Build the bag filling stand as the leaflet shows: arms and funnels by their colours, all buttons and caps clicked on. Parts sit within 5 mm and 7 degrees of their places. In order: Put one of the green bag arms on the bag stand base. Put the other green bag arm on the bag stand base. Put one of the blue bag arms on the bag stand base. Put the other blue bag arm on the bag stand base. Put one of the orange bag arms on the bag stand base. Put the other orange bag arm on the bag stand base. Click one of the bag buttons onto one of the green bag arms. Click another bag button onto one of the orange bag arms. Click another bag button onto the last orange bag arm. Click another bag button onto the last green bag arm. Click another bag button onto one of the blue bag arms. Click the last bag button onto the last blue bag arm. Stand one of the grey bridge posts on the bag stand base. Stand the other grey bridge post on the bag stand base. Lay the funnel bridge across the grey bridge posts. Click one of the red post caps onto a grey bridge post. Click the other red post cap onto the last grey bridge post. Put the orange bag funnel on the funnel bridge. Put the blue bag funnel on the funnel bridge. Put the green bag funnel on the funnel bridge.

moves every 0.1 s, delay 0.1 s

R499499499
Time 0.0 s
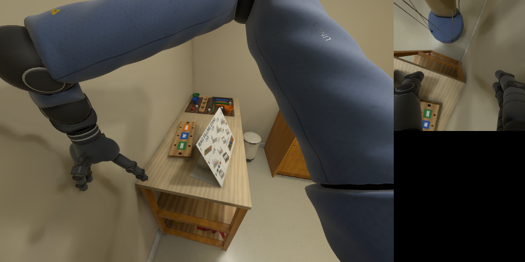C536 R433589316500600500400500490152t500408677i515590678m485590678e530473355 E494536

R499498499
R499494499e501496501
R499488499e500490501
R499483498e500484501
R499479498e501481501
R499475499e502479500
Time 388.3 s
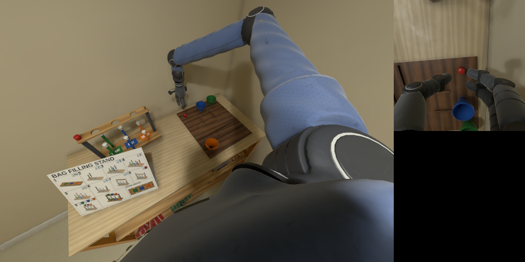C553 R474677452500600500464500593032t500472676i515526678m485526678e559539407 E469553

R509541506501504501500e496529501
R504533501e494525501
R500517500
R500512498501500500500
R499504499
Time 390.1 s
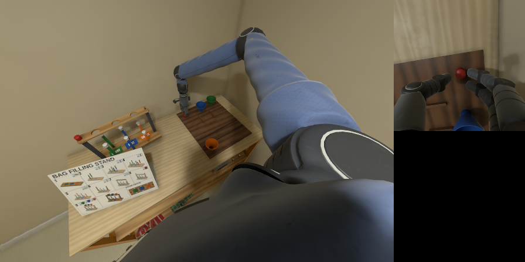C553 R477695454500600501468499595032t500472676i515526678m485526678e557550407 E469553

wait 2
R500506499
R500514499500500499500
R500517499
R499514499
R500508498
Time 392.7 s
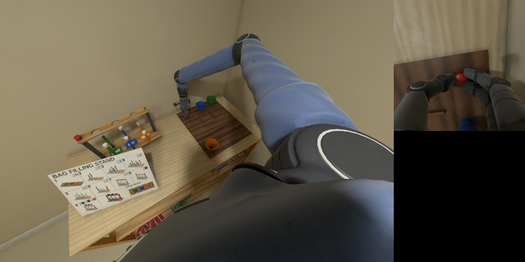C553 R477702454501600500468500595016t500481676i515519677m485519677e555555407 E469553

R496472496t500517493e500485501
R486459489500497500500m500485495e497477501
R476451481500493500500t500518492i500485494
R468446476500487500500t500520492i500484494m500484494
R465446474500483499500t500521490i500483493m500483493e482469500
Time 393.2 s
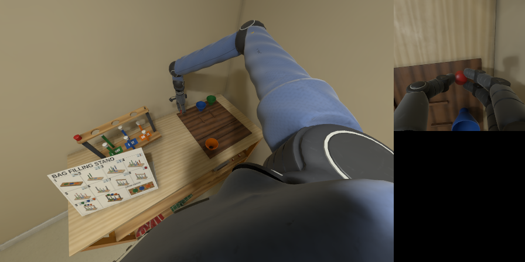C553 R470684449500600501461499592016t500481675i515518677m485519677e555545407 E469553

R464448473500480499500e477467499
R463448472500480499500t500520491e476468498
R463449472499480500500e476471497
R463448472499480500500e475471496
R463449472500480500500e473469494
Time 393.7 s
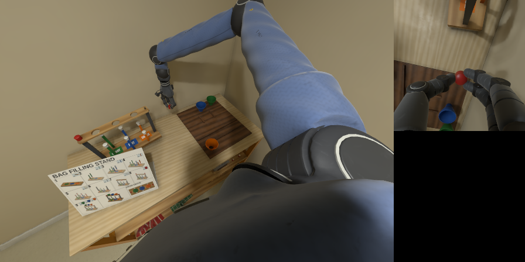C553 R450657436500600501431499572015t500481675i515518677m485519677e547527407 E469553

R463449472500480500500
R461449471499480500500
R461450471499481499500e467470490
R462455471500484499500e467472489
R463460472500488500500e470478490
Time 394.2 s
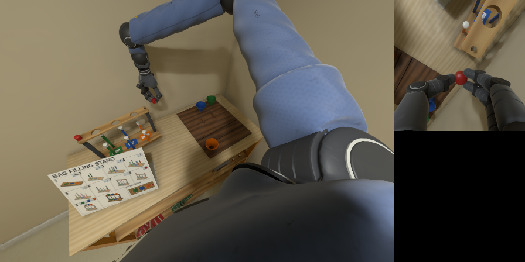C553 R430630421500600501410499543015t500481675i515518677m485519677e533509403 E469553

R473481479500494500500e477493494
R483501487e482504498
R493512494
R498511498
R500507498
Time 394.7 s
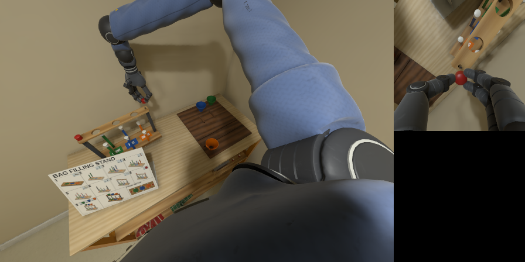C553 R420626414500600501407499536015t500481675i515518677m485519677e523504400 E469553

R500503498
hold
hold
hold
hold
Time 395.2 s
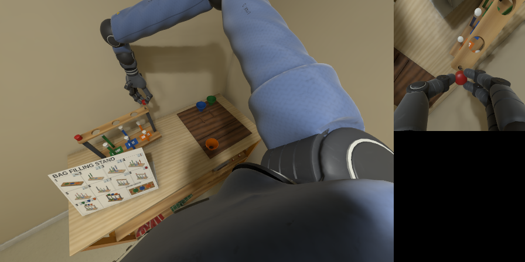C553 R420628414499600501407499536015t500481675i515518677m485519677e522506400 E469553

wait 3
R500499497
hold
hold
R500498499
hold
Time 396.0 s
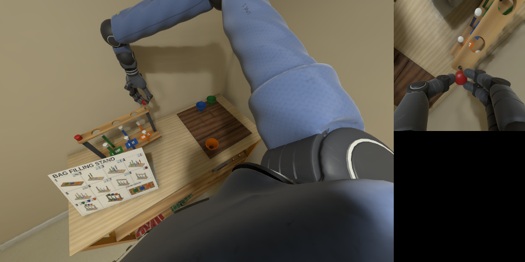C553 R420628414499600501407499536015t500481675i515518677m485519677e522506400 E469553

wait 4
R499500497
R499501496
R499502495500500501500
R498503494
R498503494500500501500
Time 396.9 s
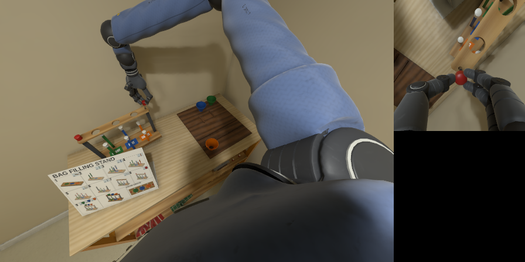C553 R420629413499600501407499536015t500481675i515518677m485519677e523507401 E469553

R498503494
R498503495500500501500
R498503495
R499503496500500501500
R500503497
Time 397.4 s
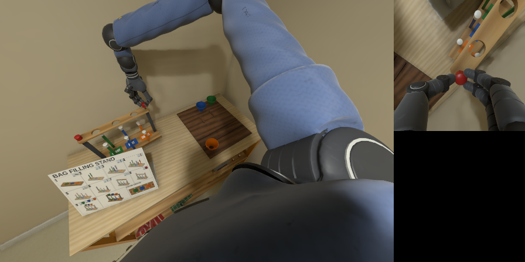C553 R419632411497600501407497536015t500481675i515518677m485519677e523509401 E469553

R500503498
R500503498
R499503498
R499503499
R500503499
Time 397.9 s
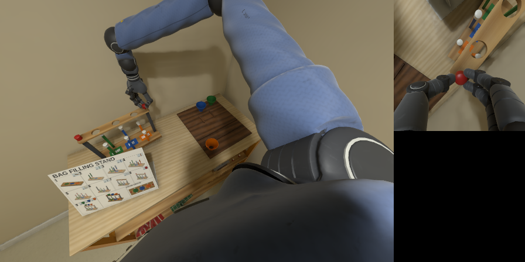C553 R419634411497600501407497536015t500481675i515518677m485519677e523510402 E469553

R500503498
R500503498
R500504498
R500504498
R500503498
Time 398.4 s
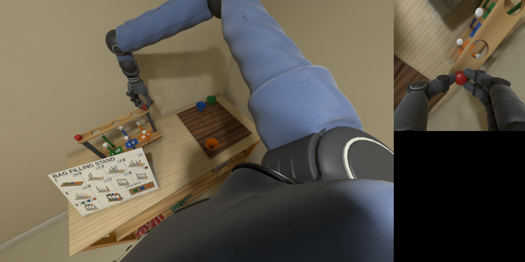C553 R419636411497600501407497536015t500481675i515518677m485519677e523512402 E469553

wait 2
Rt500514495i500488496m500487496
R500502498t500504499i500496499m500496499
Rt500499500i500501500m500501500
R500502498t500498500i500502500m500502500
Rt500498500i500502500m500502500
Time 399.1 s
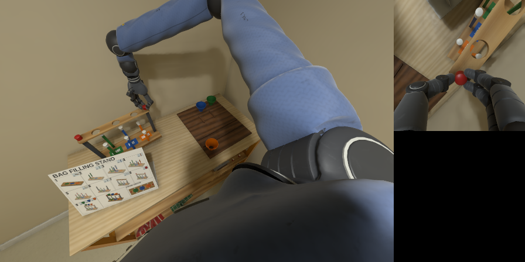C553 R419637412497600501407496536018t500479676i515520677m485520677e523512402 E469553

hold
Ri500501500m500501500
hold
hold
R500483498t500497500i500503500m500503500e501491498
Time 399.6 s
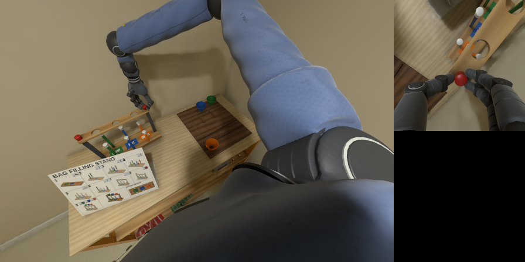C553 R419637411497600501407497536022t500478676i515522678m485522678e523512402 E469553

R503468501501499500500t500495500i500504500m500504500e506481496
R514459513501498500500t500487500i500513500m500512500e518478497
R529460524500497500500t500480501i500520501m500519501e528479498
R544465528500494500500t500475501i500525501m500525501e541481499
R554474523500492499500t500473500i500527500m500527500e548485499
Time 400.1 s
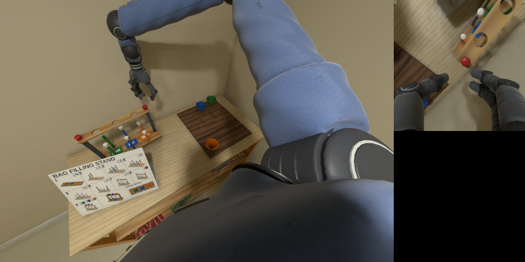C553 R428621419496600502405496532054t500461677i515538678m485537678e531503401 E469553

R561483510500491499500e554491499
R564488496500491499500e558493497
R565493486500491498500
R564495481500491498500
R563500478500491498500
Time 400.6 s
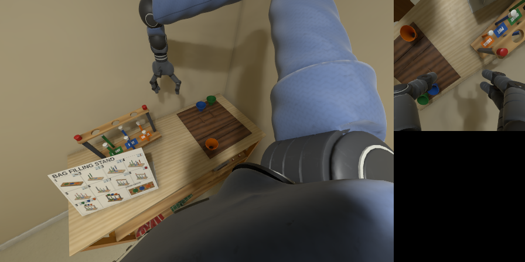C553 R461614420497600502401497516099t500438676i515560678m485560678e562496399 E469553

R563504477500491498500e559505489
R561511474500490498500e557509488
R558516472500490499500e555514487
R554525470499491498500
R550532469499491498500
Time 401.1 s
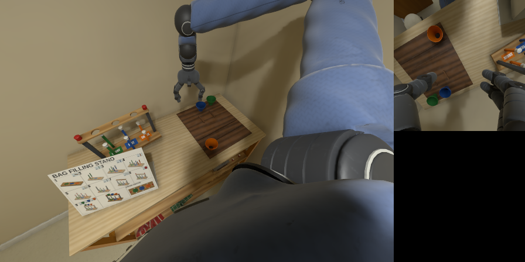C553 R493620407498600502400498498099t500438676i515560678m485560678e594500392 E469553

R543540468500491499500
R538544468500491499500e533529492
R533549468500491499500e525527494
R528551468500491499500e518529497
R525554469499491499500e514532499
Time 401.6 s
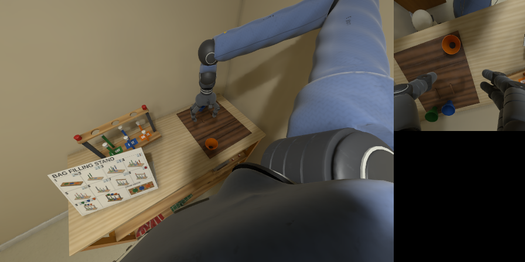C553 R515647389499600502402500479099t500438676i515560678m485560678e613517388 E469553

R524554470499491499500e513532499
R523554471500492499500e512532499
R521552474500494500500e511532498
R514544482e507526499
R507535490
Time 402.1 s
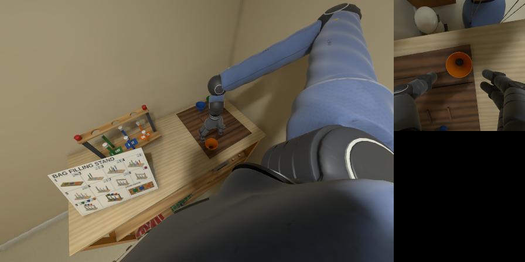C553 R527675376501600501406501467099t500438676i515560678m485560678e616532389 E469553

R502523495
R500513497e506515498
R499506499e507514497
R500503499e508512496
Re509508495
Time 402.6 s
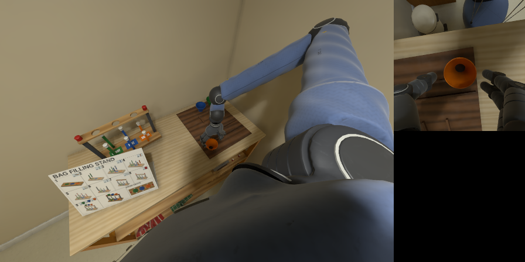C553 R527684375501600501405501467099t500438676i515560678m485560678e616539390 E469553

hold
hold
hold
hold
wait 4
R499507499e504512499
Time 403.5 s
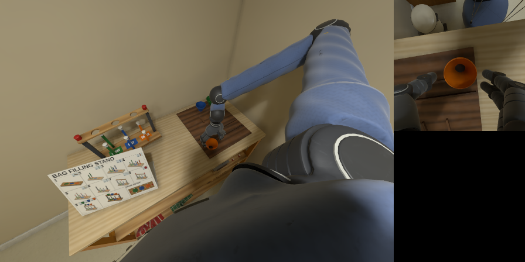C553 R527683375500600501405501467099t500438676i515560678m485560678e617540389 E469553

R498516499e504521498
R499520499e506525497
R499517499e508523496
R500509499e507516495
Re505506496
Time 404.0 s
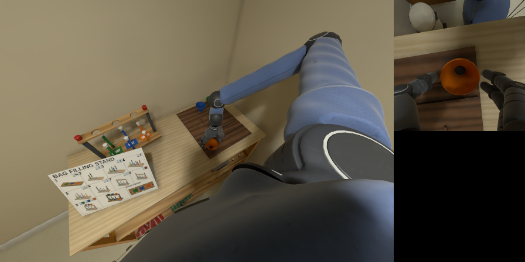C553 R527691375501600500405501467099t500438676i515560678m485560678e618549389 E469553

hold
Rt500506500i500496500m500496500
Rt500507500i500495500m500495500
Ri500495500m500495500
Rt500502500i500495500m500495500
